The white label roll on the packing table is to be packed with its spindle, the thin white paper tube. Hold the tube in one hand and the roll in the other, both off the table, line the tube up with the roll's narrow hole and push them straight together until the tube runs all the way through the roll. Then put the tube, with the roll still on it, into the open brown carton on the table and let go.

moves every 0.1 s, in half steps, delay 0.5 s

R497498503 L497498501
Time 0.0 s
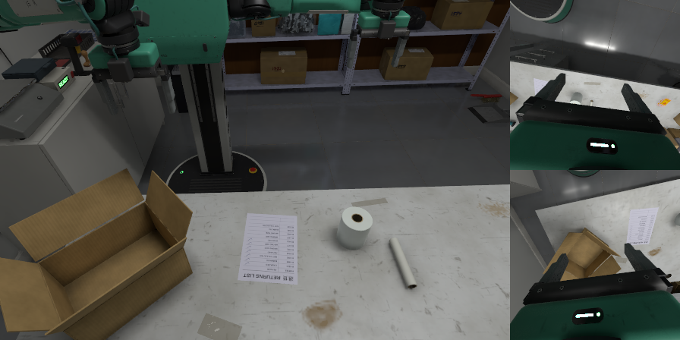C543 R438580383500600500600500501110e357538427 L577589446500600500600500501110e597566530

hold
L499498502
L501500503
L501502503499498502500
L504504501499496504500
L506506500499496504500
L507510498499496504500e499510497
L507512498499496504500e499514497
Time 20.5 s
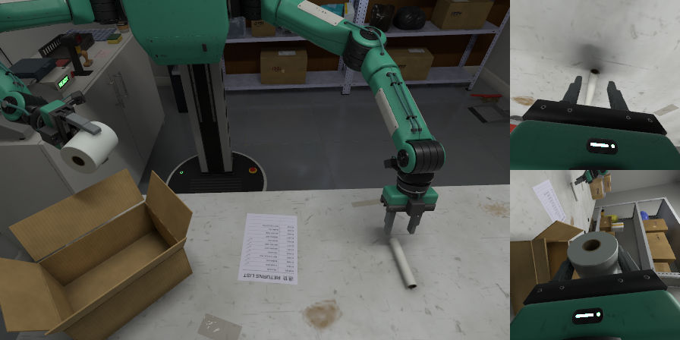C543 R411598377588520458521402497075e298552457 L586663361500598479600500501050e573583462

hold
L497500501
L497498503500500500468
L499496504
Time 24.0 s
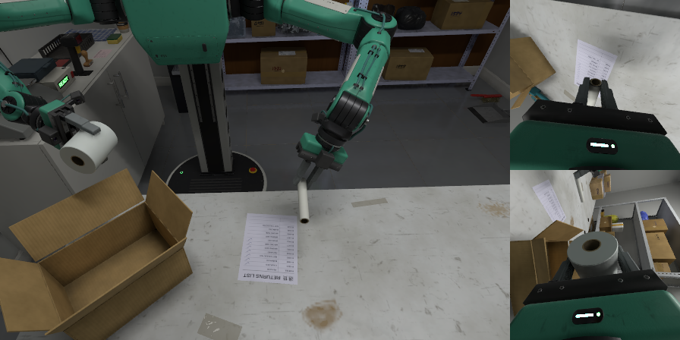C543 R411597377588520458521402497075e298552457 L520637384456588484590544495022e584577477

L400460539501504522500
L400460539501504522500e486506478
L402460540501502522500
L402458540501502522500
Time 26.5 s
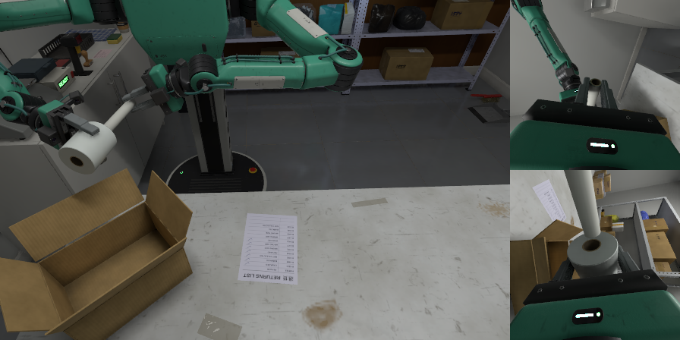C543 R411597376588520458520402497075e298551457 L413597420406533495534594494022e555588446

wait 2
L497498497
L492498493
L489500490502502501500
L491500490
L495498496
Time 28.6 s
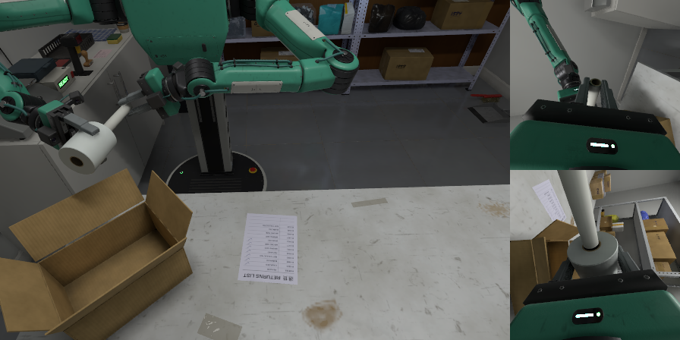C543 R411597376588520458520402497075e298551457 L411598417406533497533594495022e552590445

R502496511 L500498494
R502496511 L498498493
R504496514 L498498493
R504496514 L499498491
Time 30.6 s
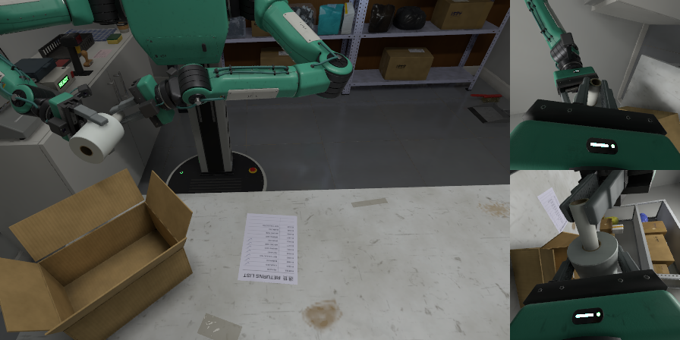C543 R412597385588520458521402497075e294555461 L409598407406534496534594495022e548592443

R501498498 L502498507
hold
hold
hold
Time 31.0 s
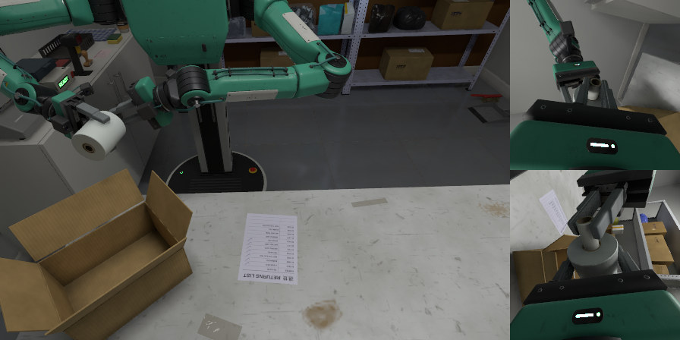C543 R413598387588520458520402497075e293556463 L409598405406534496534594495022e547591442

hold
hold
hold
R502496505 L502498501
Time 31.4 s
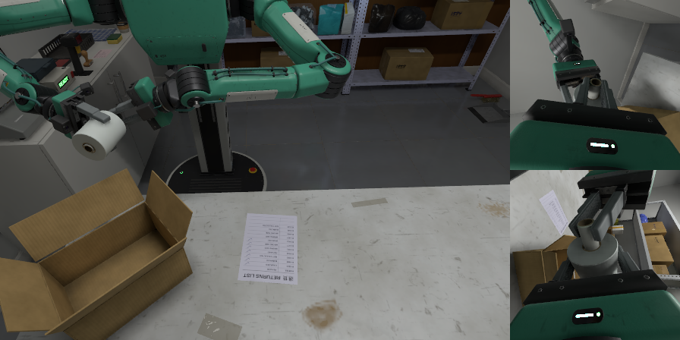C543 R413598387589520458520402497075e293556462 L409598405406534496534594495022e546591442

R503496510 L501498498
R503498510 L499498496
R502498507
hold
R501496503
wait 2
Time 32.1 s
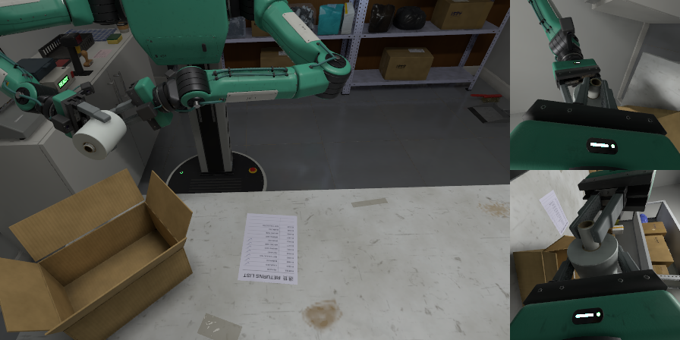C543 R413597388588520458521402497075e293557463 L409598404406534496534594495022e546591442

hold
L501498503500500500521
hold
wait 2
L504498501
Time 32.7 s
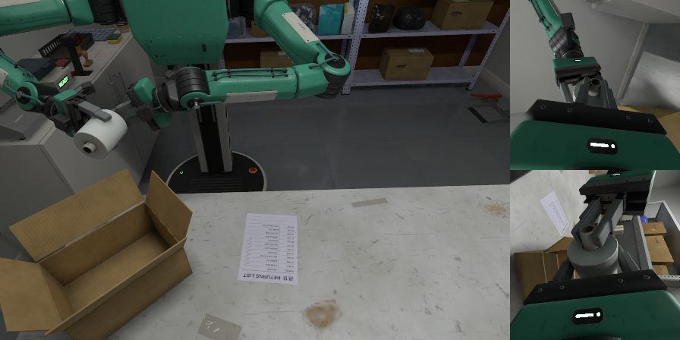C543 R413598389588520458520402497075e292557463 L408598404406534496534594495022e546592442

R494496504 L510496501
R488494504500502500500 L519492500
R480494502501506503500 L535484497
R479494495502508507500 L551478494
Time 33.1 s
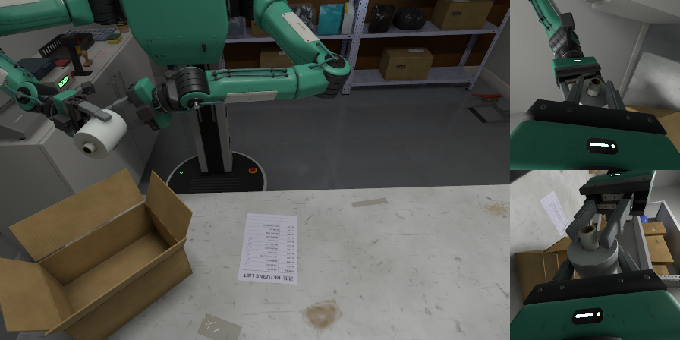C543 R413598389588520458520402497075e292557463 L408598404406534496534594495043e546592442

R484496486504514512500 L562472492
R491502478507520517500 L568468492
R495506471508524520500 L568464492e538488524
R498504468507528522500 L564460492e535486522
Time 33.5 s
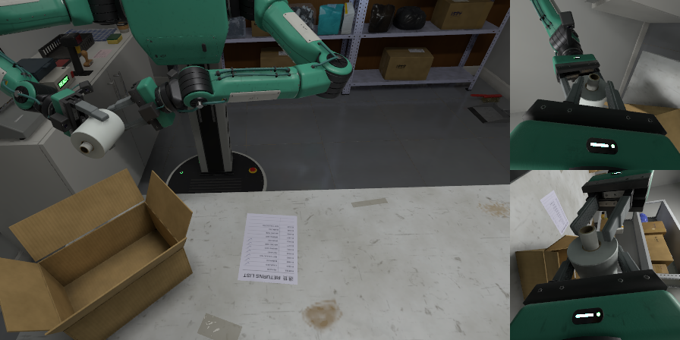C543 R411597389588520457521402496075e292556464 L411597403406534496534594495043e547592442

R500506468507528522500 L558460492e528484518
R498506468507528522500 L549464494
R500506464509526522500 L533474497
R501506460511522523500 L522484499
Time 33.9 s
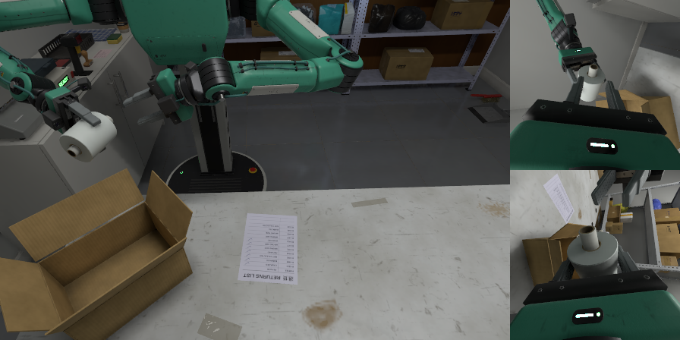C543 R407598384579531448530405488075e291554466 L425591401406534496534594495043e556591448

R503508454515516524500 L510490501
R504510451519514525500
R505510449520512528500 L499498502
R506512447522510529500e580448447
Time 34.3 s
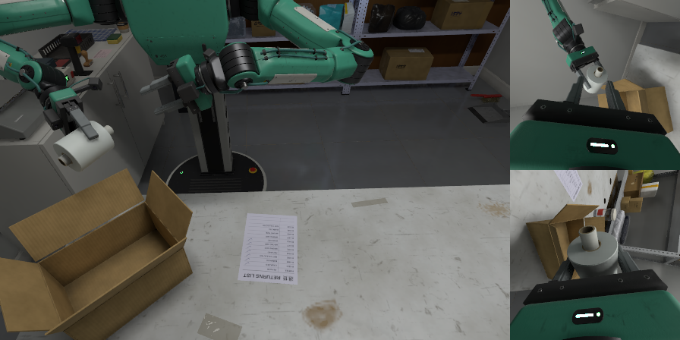C543 R407600377560547436541412474075e295556460 L437583398406534496534594495043e563587452

R504510446522508527500e585456449
R504508446522508527500
R503510448522510527500
R503510448522510527500
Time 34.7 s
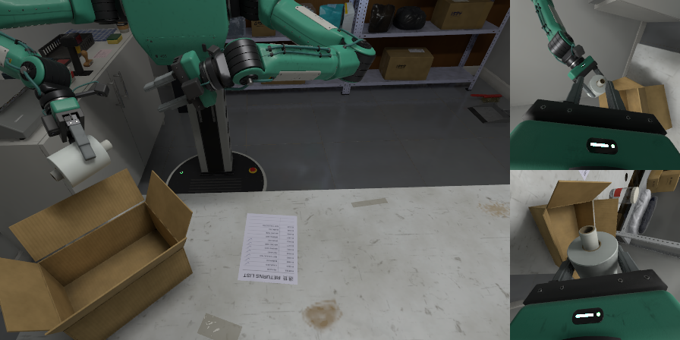C543 R407603365542565436552426458075e306547450 L439582398406534496534594495043e564586453

R503508448522508527500
R505508449521508526500
R504514451519508524500
R502524456516506520500
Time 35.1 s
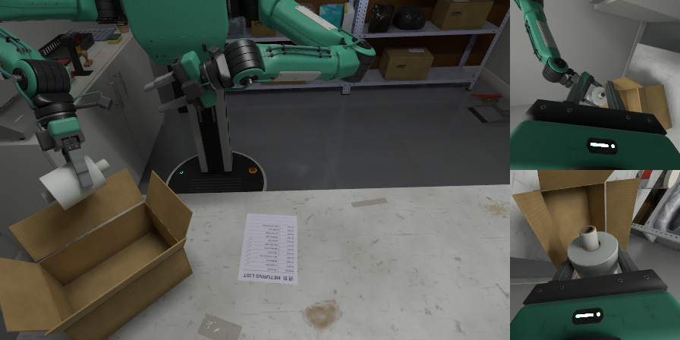C543 R408606353522582448562447443075e323538439 L439582398406534496534594495043e564586453

R500536462510504514500e587540475
R500548468504504508500e567544483
R498552476501502504500
R498550482
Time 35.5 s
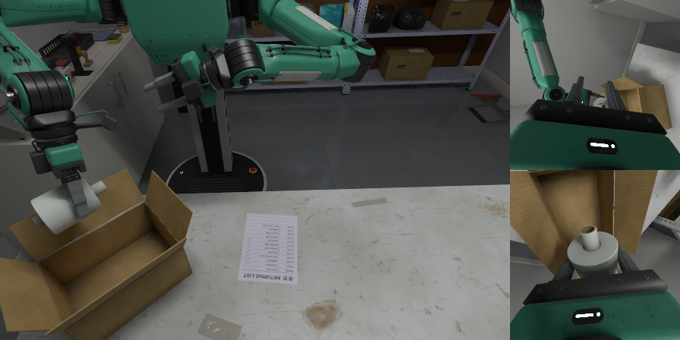C543 R409608340502593463566471431075e344539430 L439582398406534496534594495043e564586453

R498536489
R498520495
R498506499 L499498504
hold
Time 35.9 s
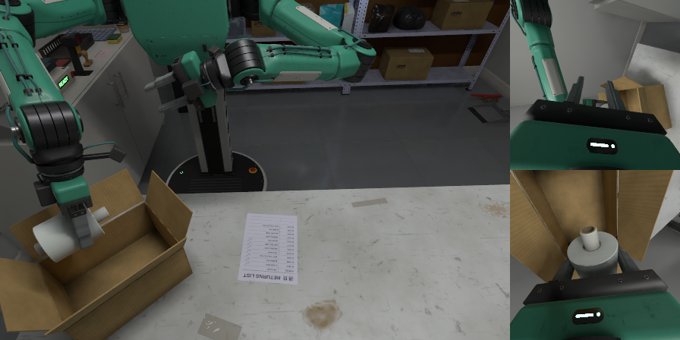C543 R410618332492595471566483427075e362546424 L439582398406534496534594495043e564586453

hold
hold
hold
hold
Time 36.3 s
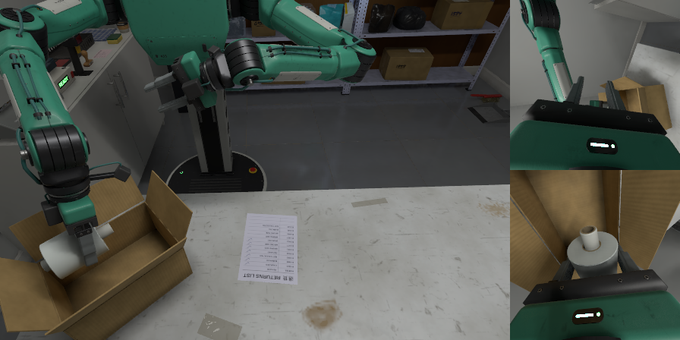C543 R410625329492595470566483427075e366553423 L439582398406534496534594495043e564586453

R497494503 L495498502
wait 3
R499512504
R499532504
R499558504
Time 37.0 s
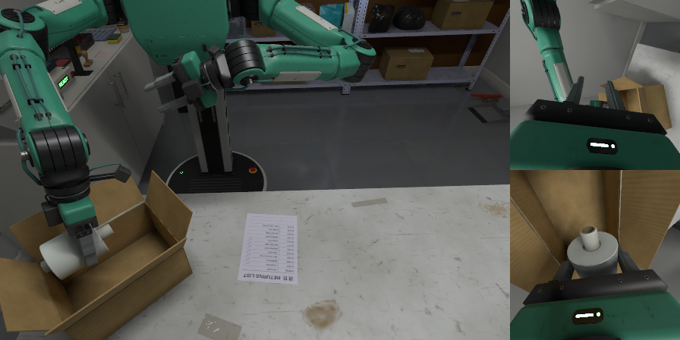C543 R410625329492595470566483427075e366554423 L439582398406534496534594495043e564586453

R497578503e524550498
R496590505e526562498
R498590506e530568500
R498590506e537570502
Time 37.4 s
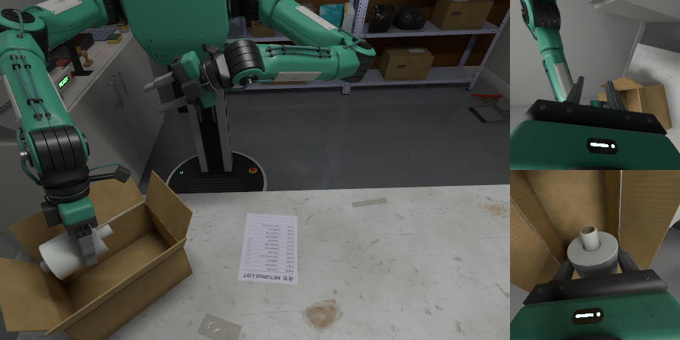C543 R410626329492595470566483427075e366555423 L439582398406534496534594495043e564586453

R496582505e540570505
R499564504e537558509
R498546506e534546505
R498530506e530536506
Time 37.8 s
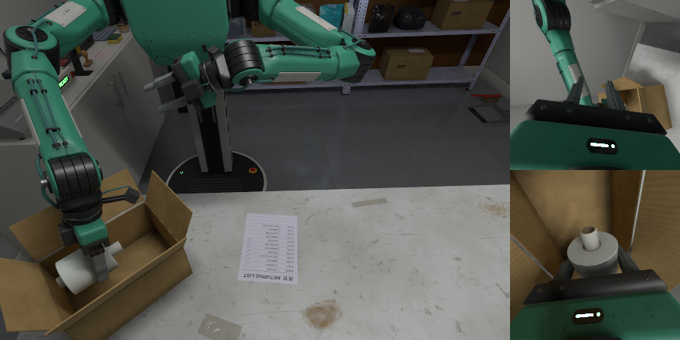C543 R410643329491595470566483427075e369565423 L439582398406534496534594495043e564586453

R496520505500500500500e525530507
R499514504e525526507
R501508504e521520505
Re517516506
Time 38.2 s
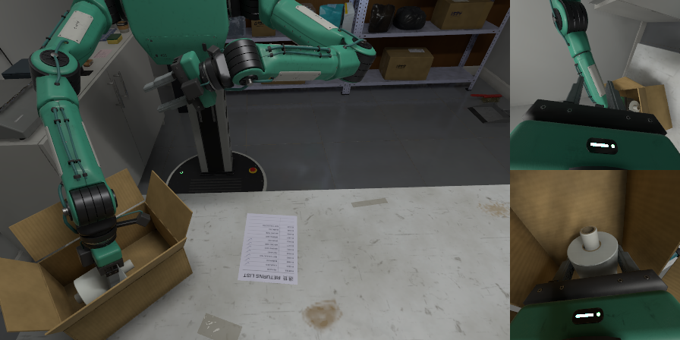C543 R409662329491595470566483427075e375577424 L439582398406534496534594495043e564586453

hold
R498508506
hold
R499496504500500500500
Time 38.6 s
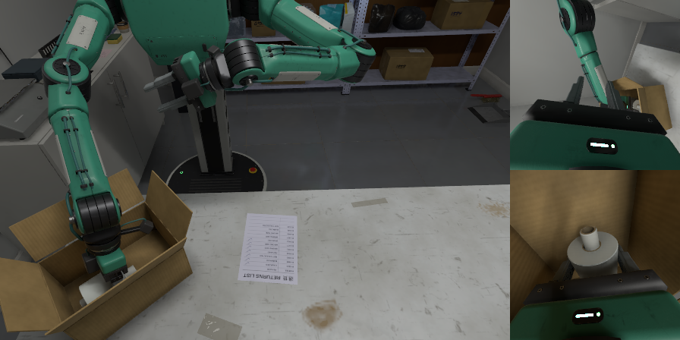C543 R409667329491595470566483427075e379582425 L439582398406534496534594495043e564586453

hold
hold
hold
R498494506
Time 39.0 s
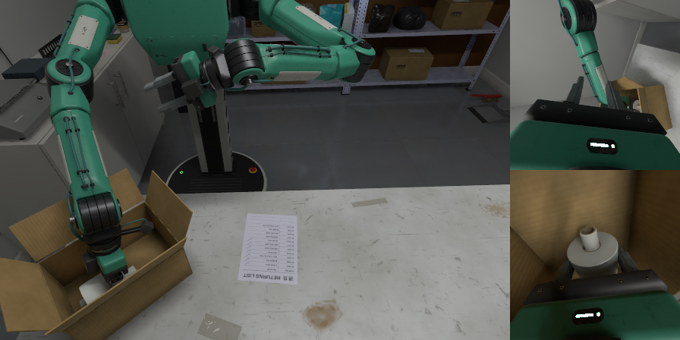C543 R410668329491595470566483427074e380583426 L439582398406534496534594495043e564586453

hold
hold
hold
R498494506500500500521
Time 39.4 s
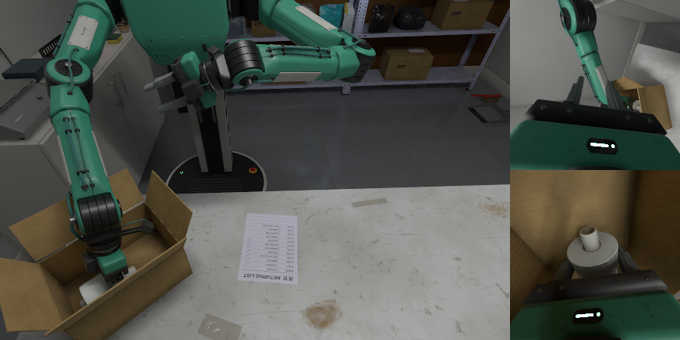C543 R410668328491595470566484427074e379583425 L439582398406534496534594495043e564586453

R498496506
hold
R499496504
hold
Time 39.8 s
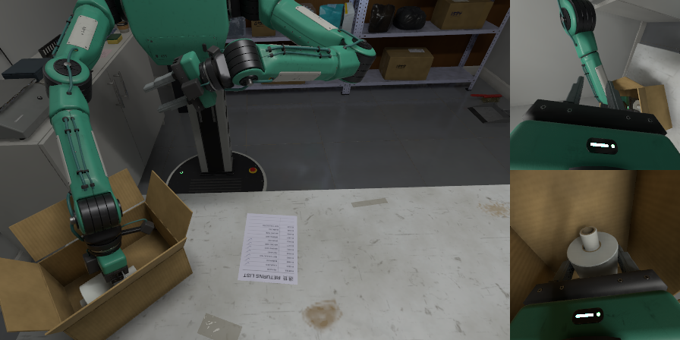C543 R410668329491595471566483427074e379582425 L439582398406534496534594495043e564586453

hold
R496498505
R496494505
R496486505
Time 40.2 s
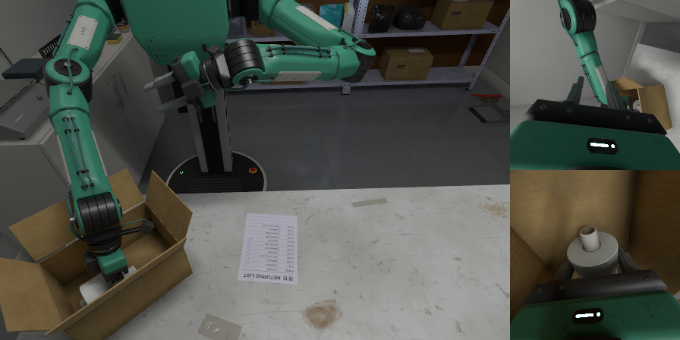C543 R410667329491595471566484427082e379582425 L439582398406534496534594495043e564586453

R497472503
R497458503
R498442506
R499424504
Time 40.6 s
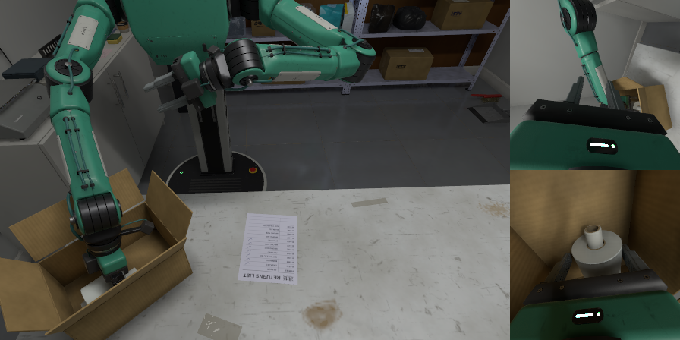C543 R410667329491595471566484427095e379583425 L439582398406534496534594495043e564586453

R499412504e481448493
R497404503e482442496
R499400502e487444500
R499400502e490448503
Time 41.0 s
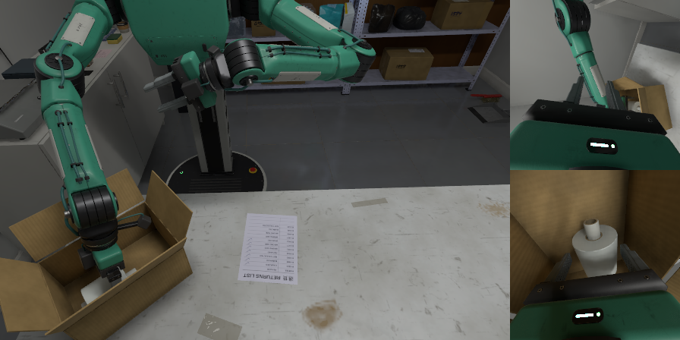C543 R409661329491595471566484427095e376579424 L439582398406534496534594495043e564586453

R499400504500498500500e491452501
R497400503e494452504
R497408503e503458503
R499418502
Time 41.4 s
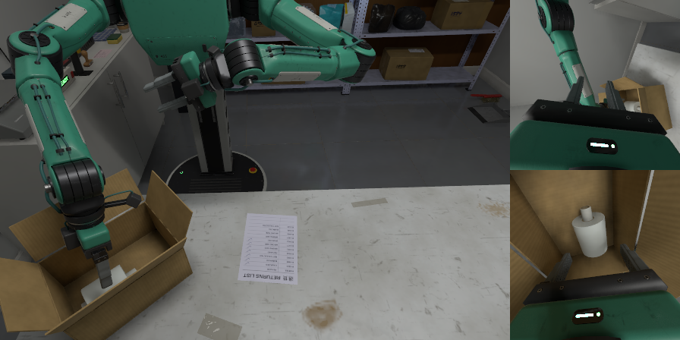C543 R409641329491595470566483427095e369565423 L439582398406534496534594495043e564586453

R499438502
R497460501
R497478501
hold
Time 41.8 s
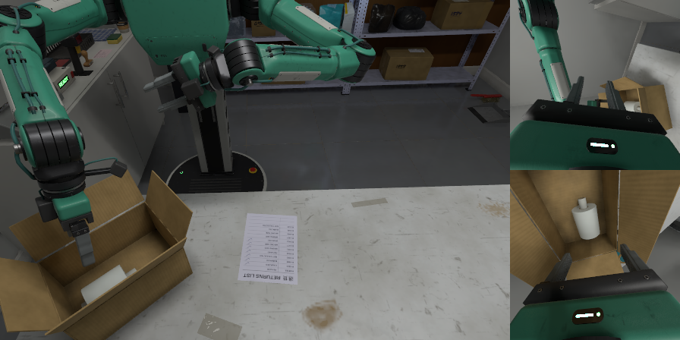C543 R409620329492595470567483428095e365552423 L438582398406534496534594495043e564586453

hold
R499498504
hold
hold
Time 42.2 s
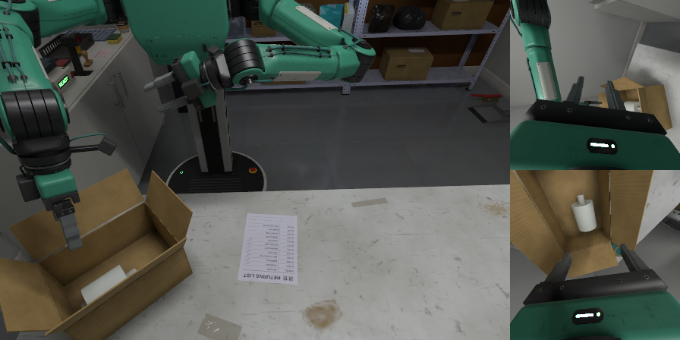C543 R409608329491595470567483427095e365546424 L439582398406534496534594495043e564586453

hold
hold
hold
hold
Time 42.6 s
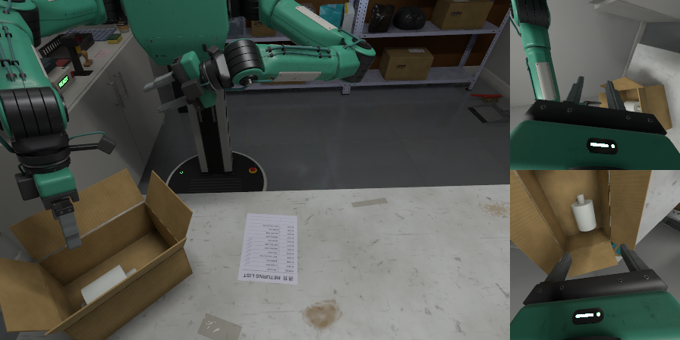C543 R410608329491595470567483427095e365545424 L439582398406534496534594495043e564586453

hold
hold
hold
hold
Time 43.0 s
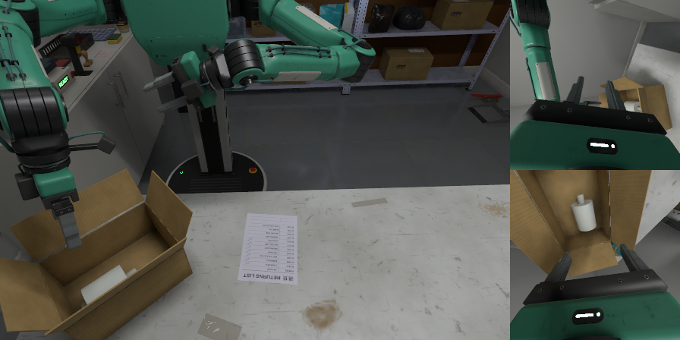C543 R410608329491595470567483427095e365545424 L439582398406534496534594495043e564586453

done
